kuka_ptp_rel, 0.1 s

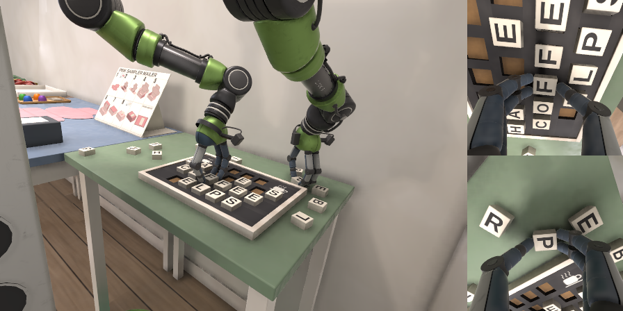R joints -2 12 56 43 -56 95, 524 -143 22, -1 -1 -100, -40 -92 1, 34, tips 0 -25 146, 12 25 147, -12 25 147. L joints -38 1 71 27 -101 44, 300 -10 35, 2 1 -100, -99 -12 -2, 35, tips 0 26 145, 12 -26 146, -12 -26 147. Torso joints 830. Base. Camera -89 -453 296, 69 65 -32, 71 -70 9

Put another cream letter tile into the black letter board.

R: PTP_REL {A1 0.01, A2 -0.27, A3 0.89, A4 -0.28, A5 -0.46, A6 0.50}
R: GRIP(16.5)
R: SET_thumb({thumb_x 0.0, thumb_y 4.4, thumb_z -1.5})
R: SET_index({index_x 0.0, index_y -3.3, index_z -1.4})
R: SET_middle({middle_x 0.0, middle_y -3.5, middle_z -1.0})
L: PTP_REL {A1 0.87, A2 -0.86, A3 1.95, A4 -0.27, A5 -1.36, A6 -0.26}
L: GRIP(42.2)
L: SET_thumb({thumb_x 0.0, thumb_y 1.0, thumb_z 0.0})
